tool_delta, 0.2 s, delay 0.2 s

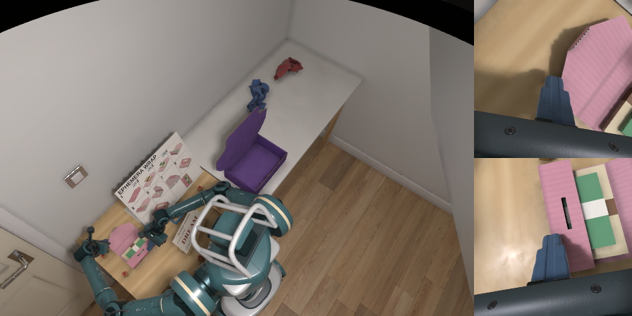R -387 1614 439, -36 82 -44, -79 -3 61, 0. L -606 1620 470, 7 87 49, 99 1 -16, 0. Base. Camera 2461, 2 86 50, 100 -2 0

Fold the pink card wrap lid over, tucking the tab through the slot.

R491501511500498501500 L505515478499500500501
